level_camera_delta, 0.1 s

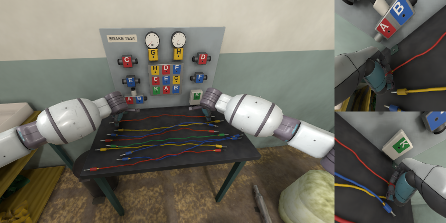R 254 544 637, 28 96 3, 9 -6 99, 0, tips 24 43 133, 27 71 135, 9 55 80. L -303 542 585, -28 96 -4, 34 6 -94, 0, tips 25 -42 132, 28 -71 135, 9 -55 79. Base. Head -3 38. Camera 556, 0 62 79, 100 0 0

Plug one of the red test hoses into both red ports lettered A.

R482472491500490498501t501506498i501494498m500500499 L515472493499511502500t501496499i501504498m500500500
